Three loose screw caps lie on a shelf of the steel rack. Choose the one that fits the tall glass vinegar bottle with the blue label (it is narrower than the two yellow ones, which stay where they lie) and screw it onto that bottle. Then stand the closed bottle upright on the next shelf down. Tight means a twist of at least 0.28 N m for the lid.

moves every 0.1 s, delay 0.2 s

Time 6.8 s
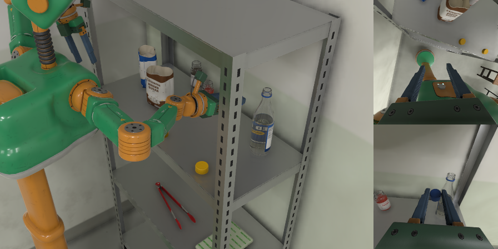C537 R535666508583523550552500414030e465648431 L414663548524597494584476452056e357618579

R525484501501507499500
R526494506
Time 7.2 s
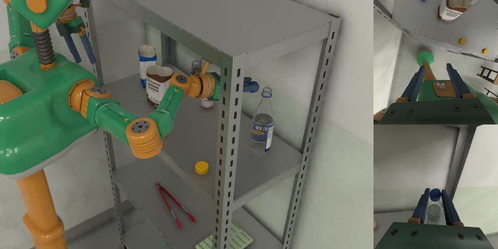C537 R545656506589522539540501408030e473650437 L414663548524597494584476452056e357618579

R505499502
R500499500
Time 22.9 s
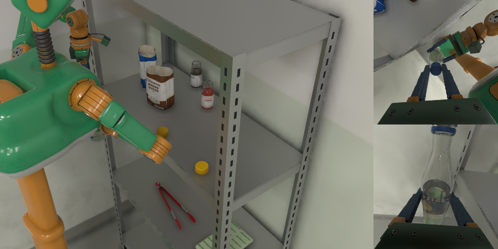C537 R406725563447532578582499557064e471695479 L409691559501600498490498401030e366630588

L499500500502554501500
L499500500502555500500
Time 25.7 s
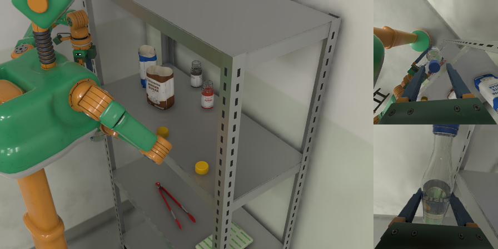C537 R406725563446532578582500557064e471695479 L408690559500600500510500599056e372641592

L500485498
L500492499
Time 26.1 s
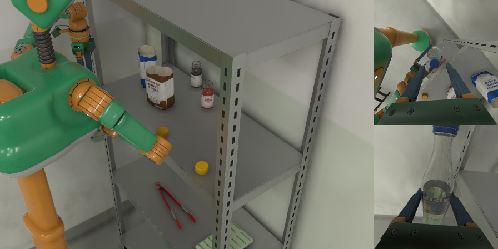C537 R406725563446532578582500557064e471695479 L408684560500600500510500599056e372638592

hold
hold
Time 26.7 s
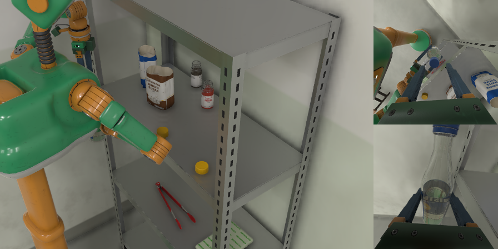C537 R406725563446532578582500557064e471695479 L409684559500600500510500599056e372638591

hold
hold
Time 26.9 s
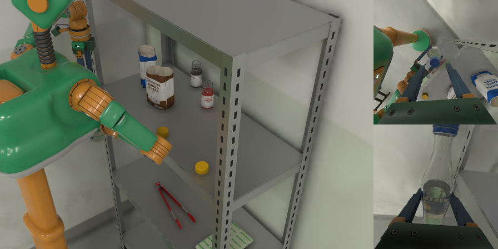C537 R406725563446532578582500557064e471695479 L409683559500600500510500599056e373638591

hold
R500502498 L500503498
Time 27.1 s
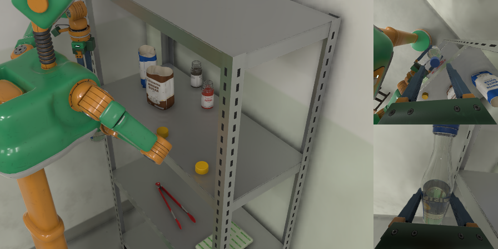C537 R406725563446532578582500557064e471695479 L409683559500600500510500599056e373638591

R500506498e501507500 L500508498e499508500
R500510499e502512501 L499512498e499513500
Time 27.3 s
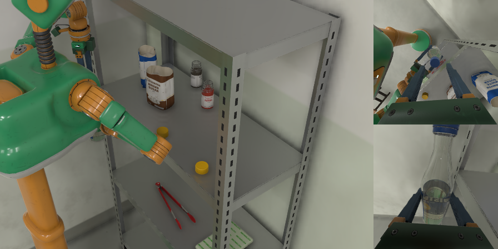C537 R406725563446532578582500557064e471695479 L409684559500600500510500599056e373638591

R500515499e502516501 L499516499e499517500
R499518499e500519500 L500519499e500520500
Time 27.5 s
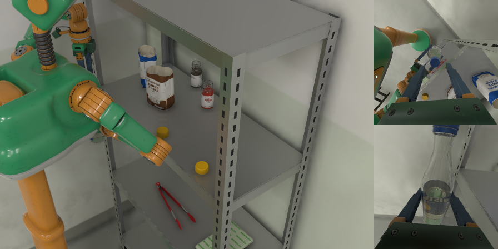C537 R406728563447532578582500557064e471698479 L409687559500600500510500599056e373641591

R499522498e499522499 L500524499e500524501
R500524498e499522499 L499526498e500525501
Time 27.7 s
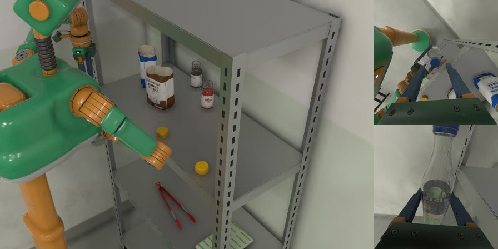C537 R406732563446532578582500557064e471702479 L409691559500600500510500599056e373645591

R500523498e500521500 L499524498500500500500e499524501
R500520498e501520501 L500521498e500522500
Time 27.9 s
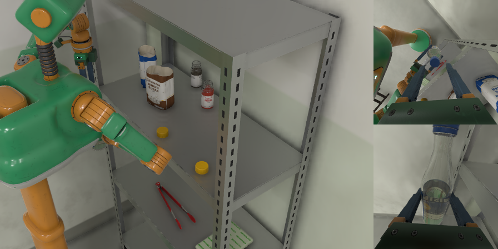C537 R406738563446532578582500557064e470707479 L409697559500600500510500599056e373650592

R500519498e501520501 L500520498e500521500
R500519498e501520500 L499520498e500521500
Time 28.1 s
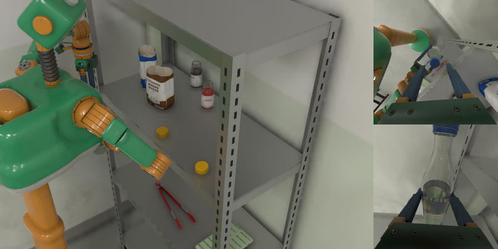C537 R406742563446532578582500557064e470712479 L409701559500600500510500599056e372655592

R499520499e500521500 L499521498e500522500
R499519499e501520501 L500520498e500521500
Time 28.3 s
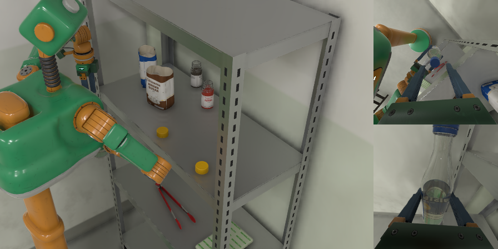C537 R406747563446532578582500557064e470716479 L409706559500600500510500599056e372659592

R500519498e501520500 L500521499e500522500
R500519498e501520500 L499520499e500522500
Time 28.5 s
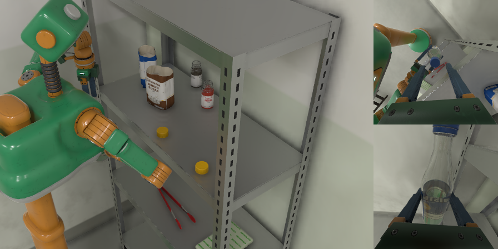C537 R406752563446532578582500557064e470721479 L409710559500600500510500599056e372664592

R500520498e501520500 L499521498e500522500
R500519499e501520501 L500521498e500521500
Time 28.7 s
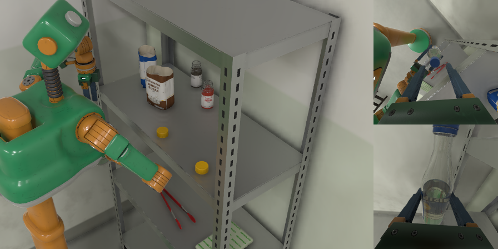C537 R406756563446532578582500557064e470725478 L409715559500600500510500599056e372669592

R500520499e501520500 L500521498e500521500
R499519499e501520501 L500520498e500521500
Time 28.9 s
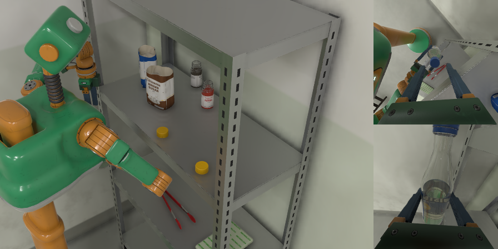C537 R406761563446532578582500557064e470730479 L409720559500600500510500599056e372673592

R499519498e501521500 L499521499e500522500
R500520498e501521500 L499521499e500523500
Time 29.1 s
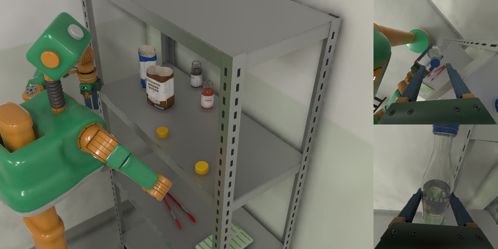C537 R406765563446532578582500557064e470734479 L409724559500600500510500599056e372677592

R500520498e501521500 L499521498e500522500
R500520499e501521500 L500521498e500522500
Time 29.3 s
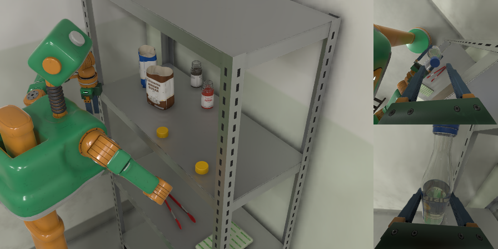C537 R406770563446532578582500557064e470739479 L409729559500600500510500599056e372682592

R500520499e501521500 L500522499e500522500
R500519499e501520500 L500521499e500522500
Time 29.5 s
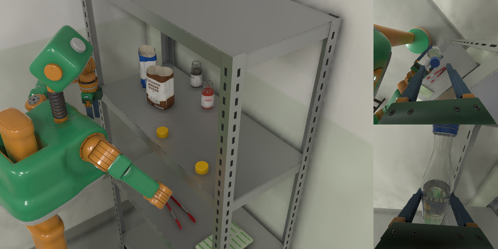C537 R406775563446532578582500557064e470744479 L409733559500600500510500599056e372687592

R500519498e501520500 L499520498e500521500
R500520498e501520500 L499520498e500522500
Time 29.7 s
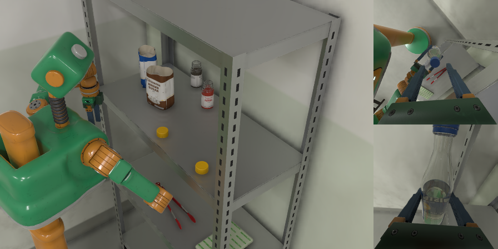C537 R406779563446532578582500557064e470748479 L409738559500600500510500599056e372692592

R499519498e501520501 L500520499e500522500
R499519499e501520501 L500521499e500522500
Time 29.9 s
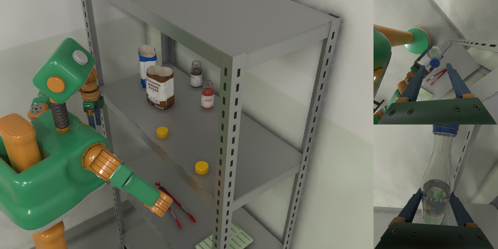C537 R406784563446532578582500557064e470753478 L409742559500600500510500599056e372696592

R500518499e501520501 L500520499e500520500
R500515499e503518501 L499516498e500519499
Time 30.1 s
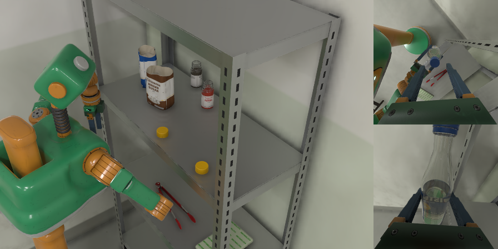C537 R406788563446532578582500557064e470757479 L409747559500600500510500599056e372701592

R500510499e503514501 L499511498e500514499
R500505499e501509501 L500506499e500509500
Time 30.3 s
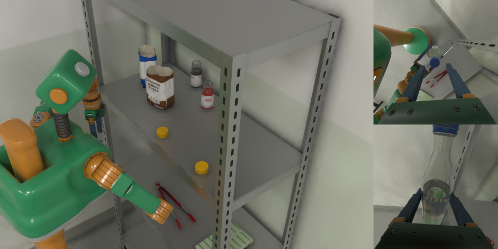C537 R406792563446532578582500557064e471761479 L409751559500600500510500599056e372705592

Re500503500 L500502499
hold
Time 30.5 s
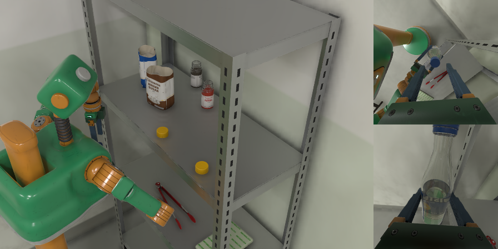C537 R406793563446532578582500557064e471764479 L409752559500600500510500599056e372706591

hold
hold
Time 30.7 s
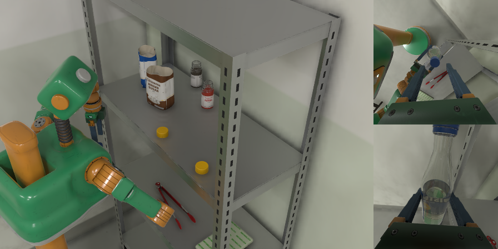C537 R406793563446532578582500557064e471764479 L409752559500600500510500599056e373707591

R503502502500501500500
R508505506500502500500
